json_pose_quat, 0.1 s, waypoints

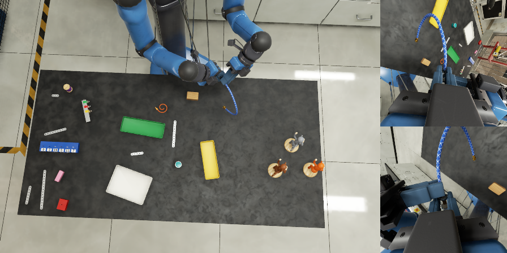R 373 -3 318, 9 63 -77, 8 -78 -63, 21. L 404 4 326, 9 -63 -77, -8 -78 62, 11. Base. Camera 734 -350 1516, -19 11 -98, 48 88 0
{"right": {"position": [0.373, -0.003, 0.318], "rotation": [0.333, -0.941, -0.021, -0.056], "gripper": 0.021}, "left": {"position": [0.404, 0.004, 0.326], "rotation": [0.332, 0.941, -0.022, 0.057], "gripper": 0.011}, "base": [0.000, 0.000, 0.000]}

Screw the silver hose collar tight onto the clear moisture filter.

{"right": {"position": [0.372, -0.002, 0.318], "rotation": [0.458, -0.887, -0.030, -0.052], "gripper": 0.000}, "left": {"position": [0.404, 0.004, 0.324], "rotation": [0.456, 0.888, -0.031, 0.054], "gripper": 0.007}, "base": [0.000, 0.000, -0.001]}
